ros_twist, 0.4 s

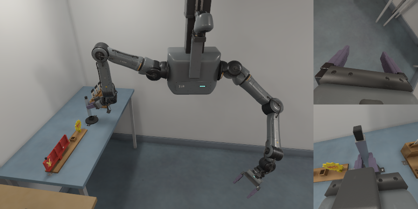R -18 -745 916, -11 -91 -40, -99 12 0, 19. L 477 281 640, 28 -65 -71, -81 -56 19, 94. Base. Camera 1242 -191 1718, -85 -3 -53, -3 100 -2

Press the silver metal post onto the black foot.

right_twist: {linear: {x: -0.002, y: 0.010, z: -0.015}, angular: {x: 0.02, y: -0.02, z: 0.00}}
right_gripper: {position: 0.000}
left_twist: {linear: {x: 0.000, y: 0.000, z: 0.000}, angular: {x: 0.00, y: 0.00, z: 0.00}}
left_gripper: {position: 0.094}
cmd_vel: {linear: {x: 0.000, y: 0.000}, angular: {z: 0.000}}
